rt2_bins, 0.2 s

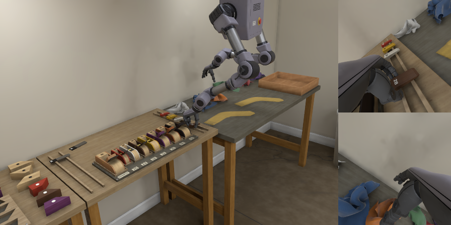R 330 -196 1021, 7 -13 -99, 94 -32 11, 96, tips 15 -12 123, 26 105 124, 5 106 125, -16 106 122, -40 102 103. L 185 327 879, 0 0 -100, -98 21 0, 38, tips 15 -19 124, 23 -73 126, 5 -73 126, -11 -40 66, -27 -38 59. Base. Camera -700 1820 1698, 53 -75 -39, -83 -55 -6

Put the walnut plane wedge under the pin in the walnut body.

0 128 128 128 128 128 128 0 128 128 128 128 128 128 128 128 128 128 128 128 128 128 128 128 128 128 128 128 128 179 128 126 128 127 130 128 128 131 128 128 128 128 128 128 128 128 128 128
